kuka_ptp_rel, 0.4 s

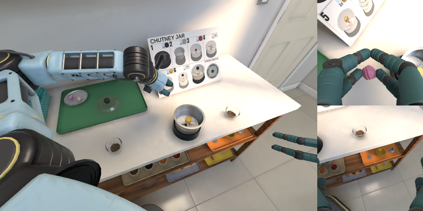R joints 17 59 -10 130 -115 66 -82, 501 -200 185, 63 44 -64, 57 -82 0, 112, tips 19 -79 123, 19 79 123, -19 79 123, -19 -79 123. L joints 98 77 -96 132 -119 69 -31, 493 258 174, 61 -2 -79, -4 -100 0, 0, tips 19 7 130, 19 -6 130, -19 -19 131, -19 16 131. Torso joints 687. Base. Head 32 48. Camera 119 42 545, 56 36 -74, 54 -84 0

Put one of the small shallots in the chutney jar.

R: PTP_REL {A1 -0.06, A2 0.01, A3 0.01, A4 0.02, A5 -0.03, A6 -0.03, A7 0.01}
L: PTP_REL {A1 -3.96, A2 -16.49, A3 -2.54, A4 1.44, A5 -9.10, A6 4.60, A7 14.78}
